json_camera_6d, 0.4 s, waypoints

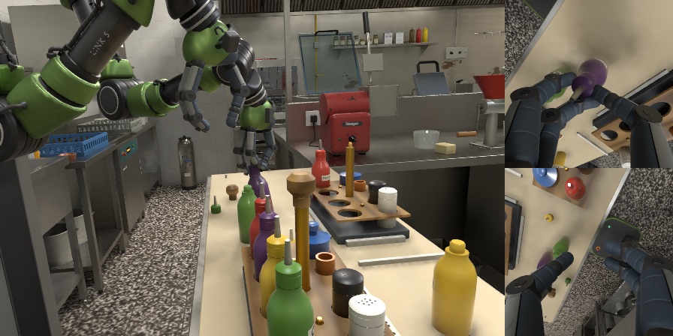R -59 -79 586, 5 97 23, -82 17 -54, 38, tips 0 -28 145, 12 27 147, -12 26 146. L 12 -2 808, 0 99 16, 71 -11 70, 0, tips 0 10 140, 12 -23 147, -12 8 137. Base. Camera 1238, -5 -97 -23
{"right": {"position": [-0.059, -0.079, 0.586], "rotation": [0.564, 0.162, -0.810, -0.824, 0.171, -0.540], "gripper": 0.038, "thumb": [0.000, -0.028, 0.145], "index": [0.012, 0.027, 0.147], "middle": [-0.012, 0.026, 0.146]}, "left": {"position": [0.012, -0.002, 0.808], "rotation": [-0.707, -0.117, 0.698, 0.707, -0.111, 0.698], "gripper": 0.000, "thumb": [0.000, 0.010, 0.140], "index": [0.012, -0.023, 0.147], "middle": [-0.012, 0.008, 0.137]}, "base": [0.000, 0.000, 0.000]}

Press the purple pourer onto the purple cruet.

{"right": {"position": [-0.060, -0.080, 0.587], "rotation": [0.571, 0.159, -0.806, -0.820, 0.173, -0.546], "gripper": 0.038, "thumb": [0.000, -0.028, 0.145], "index": [0.012, 0.027, 0.147], "middle": [-0.012, 0.027, 0.147]}, "left": {"position": [0.011, -0.015, 0.805], "rotation": [-0.706, -0.116, 0.698, 0.708, -0.112, 0.697], "gripper": 0.001, "thumb": [0.000, -0.008, 0.132], "index": [0.012, 0.012, 0.131], "middle": [-0.012, 0.014, 0.135]}, "base": [-0.001, 0.000, 0.000]}
